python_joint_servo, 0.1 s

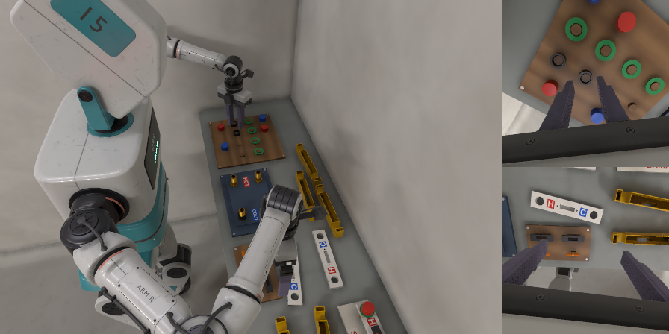R joints 91 51 -87 111 -88 93 -119, 426 -217 167, 0 0 -100, 0 -100 0, 128. L joints 66 87 -80 105 -95 76 -114, 365 479 59, 0 0 -100, 75 -66 0, 39. Torso joints 388. Base. Camera 325 -643 991, 6 68 -73, 99 -10 -2
right.servo_j([1.586, 0.885, -1.513, 1.940, -1.536, 1.631, -2.084])
right.gripper.move(0.128)
left.servo_j([1.147, 1.524, -1.404, 1.825, -1.651, 1.328, -1.985])
left.gripper.move(0.039)
torso.move(0.388)
base.move(0.000, 0.000, 0.000)

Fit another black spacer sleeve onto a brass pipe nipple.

left.servo_j([1.140, 1.520, -1.408, 1.821, -1.655, 1.317, -1.983])
